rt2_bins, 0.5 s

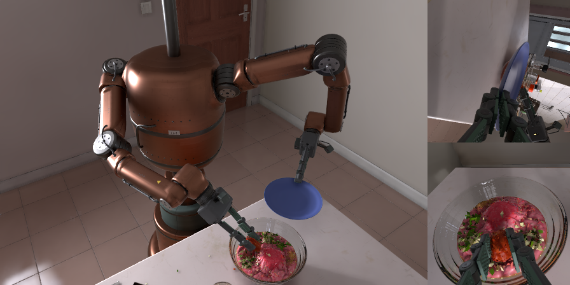R 524 435 105, 13 76 -63, 98 -17 0, 27. L 207 551 109, 91 -11 -40, 40 -5 92, 4. Camera 1181 533 947, -77 -25 -59, -29 96 -2

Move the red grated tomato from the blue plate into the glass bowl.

0 128 128 122 128 128 128 168 128 128 128 128 128 128 254
